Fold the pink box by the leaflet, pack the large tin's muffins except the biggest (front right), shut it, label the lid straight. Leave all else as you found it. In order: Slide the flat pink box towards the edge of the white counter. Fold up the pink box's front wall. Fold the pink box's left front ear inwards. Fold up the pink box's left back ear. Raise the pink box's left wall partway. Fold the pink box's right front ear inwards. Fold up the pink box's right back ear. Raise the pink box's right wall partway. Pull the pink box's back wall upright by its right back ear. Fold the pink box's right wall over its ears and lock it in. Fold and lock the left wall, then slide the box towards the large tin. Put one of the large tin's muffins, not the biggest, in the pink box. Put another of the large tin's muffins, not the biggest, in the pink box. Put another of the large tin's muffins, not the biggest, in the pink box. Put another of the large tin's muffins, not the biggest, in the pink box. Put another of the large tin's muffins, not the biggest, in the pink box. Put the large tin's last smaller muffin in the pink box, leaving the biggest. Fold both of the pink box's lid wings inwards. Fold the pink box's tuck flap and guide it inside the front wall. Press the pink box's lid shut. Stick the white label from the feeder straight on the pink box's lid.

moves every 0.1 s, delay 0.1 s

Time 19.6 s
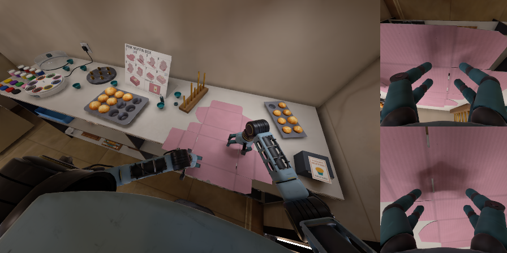C555 R568663331497599514406492532081t519451631i519549631m481549631r481451631e583608247 L504666308520591537406508532049t519535631i519471631m481471631r481530631e420612270 E518555

R476502494495500497500 L498505434507499502500t500498500i500502500m500502500r500498500
R476502494495500497500 L498505434507499502500t500498500i500498500m500498500r500502500
R477502495496500497500 L499505438507499502500
R484501496 L499503455
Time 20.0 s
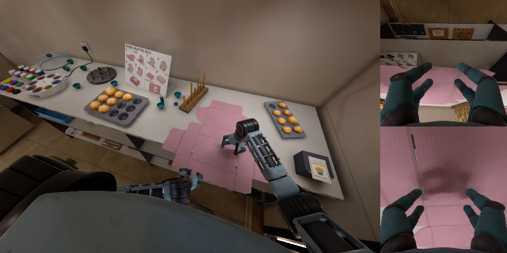C555 R559664329501600508405498532081t519451631i519549631m481549631r481451631e578609250 L503668285517588545405502532046t519532631i519470631m481470631r481530631e418613255 E518555

L500501475503500501500r500501500
R497500499499500499500
R499500499
hold
